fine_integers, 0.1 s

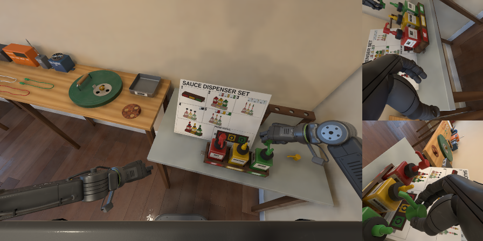R 404 -336 233, 25 -8 -96, 33 94 1, 18, tips 13 23 104, 21 53 105, 5 54 105, -8 36 47, -18 35 43. L 309 160 152, 41 11 -91, -26 97 0, 50, tips 12 -8 105, 20 -70 105, 5 -71 105, -8 -34 55, -18 -33 50. Base. Head 0 55. Camera 124 -1 769, 57 0 -82, 0 -100 0
40353,-33591,23309,4902,28337,-522,1817,1257,2295,10417,2054,5338,10498,522,5407,10525,-850,3579,4723,-1825,3491,4268,30944,15962,15200,-3505,26853,783,4985,1245,-807,10475,1957,-7029,10538,520,-7075,10540,-844,-3426,5546,-1806,-3293,4991,0,0,0,10,9595

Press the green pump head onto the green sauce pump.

38968,-36544,21979,3651,27680,-652,328,1486,4322,9715,1854,4261,10114,487,4408,10125,-898,3529,4690,-1773,3415,4328,30931,15973,15204,-3507,26847,792,5012,1248,-789,10477,1943,-7052,10530,471,-7029,10540,-846,-3428,5560,-1753,-3305,4919,6,-2,-2,6,9596
